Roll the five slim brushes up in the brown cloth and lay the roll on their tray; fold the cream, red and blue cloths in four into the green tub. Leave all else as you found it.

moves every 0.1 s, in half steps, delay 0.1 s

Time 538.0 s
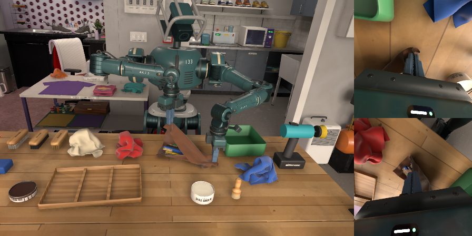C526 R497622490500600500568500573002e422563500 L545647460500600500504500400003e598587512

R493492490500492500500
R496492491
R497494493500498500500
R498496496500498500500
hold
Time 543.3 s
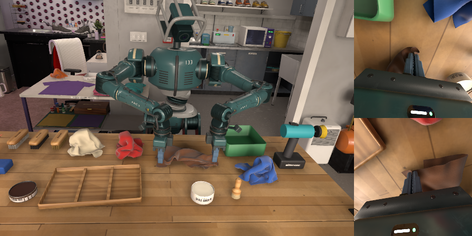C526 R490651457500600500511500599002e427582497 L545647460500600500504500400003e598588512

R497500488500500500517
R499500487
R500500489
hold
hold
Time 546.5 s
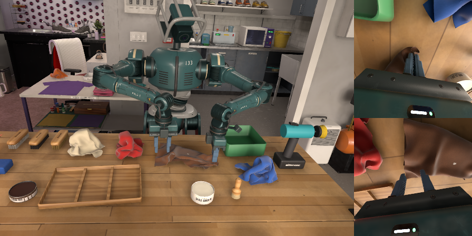C526 R491642463500600500599500514040e425576498 L545647460500600500504500400003e599588512

R504500509499528498500e497492499
R501500508500526500500
R501502508500522500500
R503504507500520500503
R502500504500518500500
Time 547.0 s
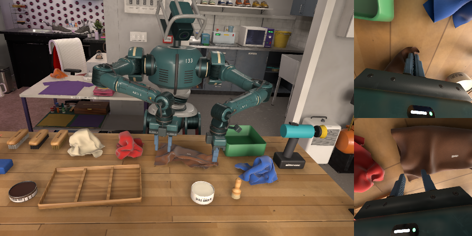C526 R491642466500600500599500488042e424575498 L545647460500600500504500400003e598587512

R502498504500514500500
R501498502500508500500
R500500500
hold
hold
R496506502500500500507 Le503508501
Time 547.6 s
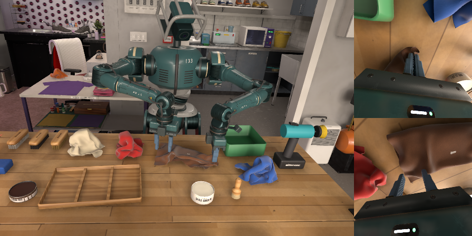C526 R492642467500600500597500478045e424575498 L545647460500600500504500400003e598587512

R493512503500500500514
R490516502
R490518502500500500508
R490520502
R494516501
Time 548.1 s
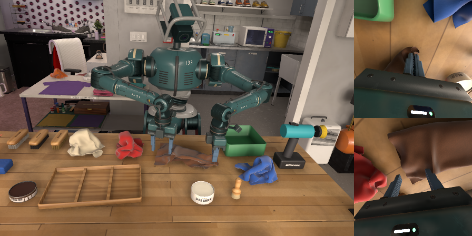C526 R490645467500600500597500478066e422578499 L545647460500600500504500400003e599588512

hold
hold
R498500501
hold
hold
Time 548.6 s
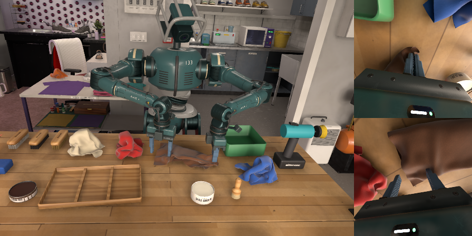C526 R489647467500600500597500478066e422579499 L545647460500600500504500400003e599588512

R500504500
R500508500
R500510500
R502510499
R502512499
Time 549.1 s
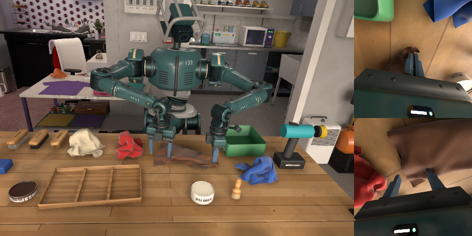C526 R489649467500600500597500478066e422580499 L545647460500600500504500400003e598588512

R500512500
R500512500
R500510500
R500506500
hold
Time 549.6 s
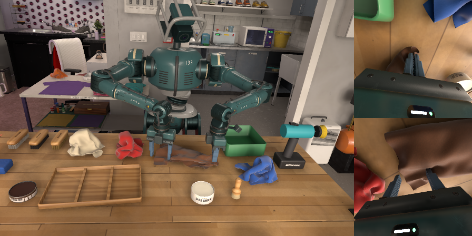C526 R489652467500600500597500478066e422581499 L545647460500600500504500400003e598588512

R500502500
hold
hold
hold
R502500499500500500496
